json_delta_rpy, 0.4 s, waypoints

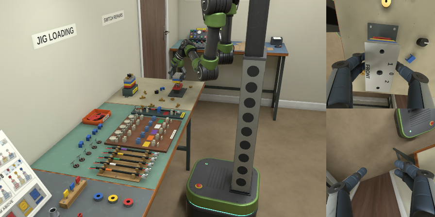R 170 -568 178, 0 0 -100, 25 97 0, 62, tips 0 -40 145, 12 39 146, -12 39 147. L 372 -118 102, -2 0 -100, 100 5 -2, 42, tips 0 29 145, 12 -30 146, -12 -30 147. Base. Camera -155 1704 743, 30 -86 -41, -95 -32 -2

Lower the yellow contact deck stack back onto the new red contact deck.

{"right": {"position": {"x": -0.1, "y": -0.1, "z": 0.0}, "grip": 0.50, "thumb": {"thumb_x": 0.0, "thumb_y": -0.4, "thumb_z": 0.0}, "index": {"index_x": 0.0, "index_y": -0.1, "index_z": 0.0}, "middle": {"middle_x": 0.0, "middle_y": 0.7, "middle_z": 0.0}}, "left": {"position": {"x": 0.5, "y": -0.1, "z": -10.8}, "rotation": {"roll": -0.2, "pitch": -0.3, "yaw": 0.0}, "grip": 0.21, "thumb": {"thumb_x": 0.0, "thumb_y": -20.5, "thumb_z": -5.9}, "index": {"index_x": 0.0, "index_y": 18.0, "index_z": -5.0}, "middle": {"middle_x": 0.0, "middle_y": 17.7, "middle_z": -4.4}}}
